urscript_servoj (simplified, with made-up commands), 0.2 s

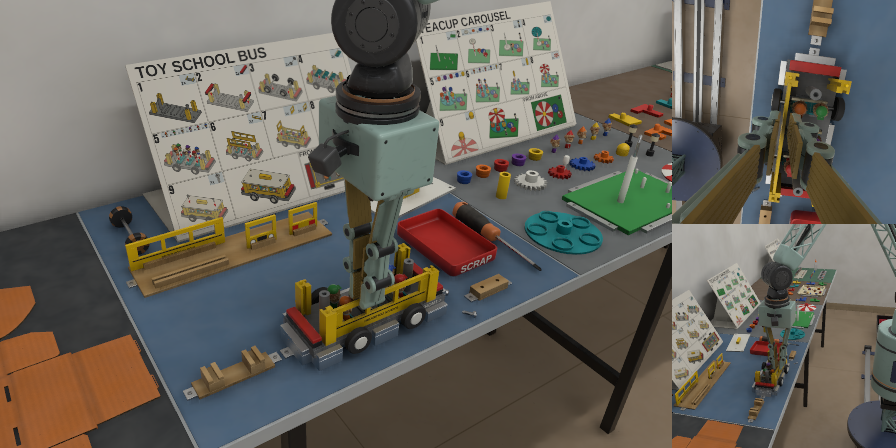R joints 47 32 110 0 38 -49, 508 -518 98, 0 0 -100, 3 -100 0, 12. Torso joints 22. Base. Camera 860 -19 579, -44 -72 -54, -86 51 2
servoj([0.8279, 0.5545, 1.9242, 0.0078, 0.6643, -0.8616])
rq_move(238)
set_torso([0.022])
set_base([0.000, 0.000, 0.0000])

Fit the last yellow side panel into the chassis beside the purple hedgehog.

servoj([0.8314, 0.5452, 1.8959, 0.0075, 0.7022, -0.8647])
set_base([0.000, 0.000, 0.0002])
